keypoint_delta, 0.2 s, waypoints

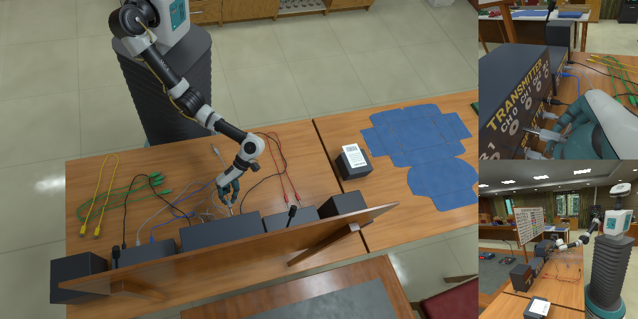R 51 1067 363, 14 79 -60, -98 0 -22, 2, tips 15 35 124, 16 59 125, 7 45 62, -10 43 55, -22 42 51. Base. Camera 1231, 7 89 45, 100 -8 0

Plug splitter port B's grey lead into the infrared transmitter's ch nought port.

R504497481494506507502506509t501512496i502488496m500500500r500500500l500500501 B500500500
